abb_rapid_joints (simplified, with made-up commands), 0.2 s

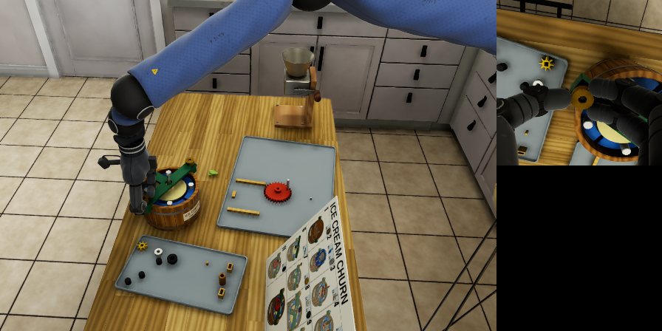R joints 102 6 -135 59 -56 31 -135, 993 -75 116, 0 1 -100, 23 -97 -1, 17, tips 0 -20 158, 15 19 160, -15 20 160. Torso joints 872. Base. Camera 581 627 947, 14 -73 -67, -98 -20 1
MoveAbsJ [101.6,5.9,-134.8,59.0,-55.7,31.1,-134.8], v10, fine, tool0;
g_MoveTo 16.9;
Set_thumb [0.0,-20.1,158.4];
Set_index [15.2,19.0,159.9];
Set_middle [-15.2,19.8,160.1];
Set_torso [872.3];
Set_base [0.0,0.0,0.0];

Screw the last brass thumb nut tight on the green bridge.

MoveAbsJ [98.8,6.9,-128.2,56.0,-62.6,27.2,-111.2], v150, fine, tool0;
g_MoveTo 0.0;
Set_thumb [0.0,-16.0,154.8];
Set_index [15.2,13.9,157.2];
Set_middle [-15.2,13.9,157.3];
